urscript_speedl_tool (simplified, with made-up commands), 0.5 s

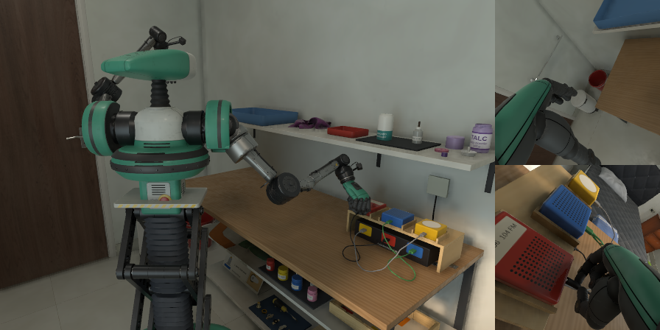R 440 528 1186, -2 100 -1, 54 0 -84, 0, tips 9 39 106, 19 54 110, 6 45 63, -10 43 56, -22 42 51. L -367 9 1585, 0 100 0, -2 0 -100, 96, tips 15 12 123, 21 -106 124, 4 -106 125, -13 -107 122, -28 -104 102. Base. Camera 636, 0 26 97, 100 1 0

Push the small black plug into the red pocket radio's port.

right: speedl(in_tool([-0.021, 0.005, 0.003, 0.00, 0.00, 0.00]), a=5)
right: rq_move(255)
right: set_thumb([-0.007, -0.012, 0.010])
right: set_index([-0.004, 0.011, 0.011])
right: set_middle([0.000, 0.000, 0.000])
right: set_ring([0.000, 0.000, 0.000])
right: set_little([0.000, 0.000, 0.000])
left: speedl(in_tool([0.000, 0.000, 0.000, 0.00, 0.00, 0.00]), a=5)
left: rq_move(0)
left: set_thumb([0.000, 0.000, 0.000])
left: set_index([0.000, 0.000, 0.000])
left: set_middle([0.000, 0.000, 0.000])
left: set_ring([0.000, 0.000, 0.000])
left: set_little([0.000, 0.000, 0.000])
set_base([0.000, 0.000, 0.002])
